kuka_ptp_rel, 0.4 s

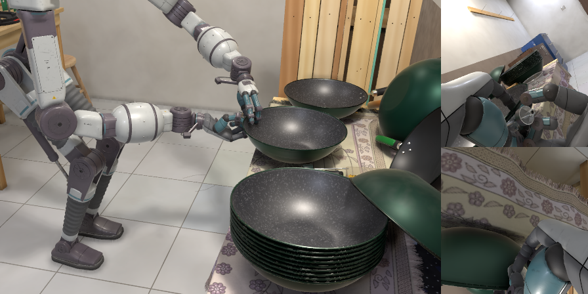R joints 29 5 -42 88 -91 -28 -63, 668 81 637, 87 0 50, 46 40 -79, 0, tips 25 46 133, 28 69 135, 9 55 82. L joints 61 50 -63 94 134 -21 -90, 672 105 630, 25 -48 -84, -37 75 -54, 27, tips 21 -43 155, 30 -111 155, 2 -69 152. Torso joints 394. Base. Camera 923 -1478 1347, -20 87 -46, 97 23 2

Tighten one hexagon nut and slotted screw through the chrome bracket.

R: PTP_REL {A1 0.03, A2 -0.01, A3 0.02, A4 -0.01, A5 0.05, A6 0.03, A7 -0.05}
L: PTP_REL {A1 0.07, A2 -0.04, A3 0.21, A4 -0.32, A5 0.06, A6 -0.37, A7 -0.02}
L: GRIP(36.8)
L: SET_thumb({thumb_x -1.6, thumb_y 6.6, thumb_z 0.4})
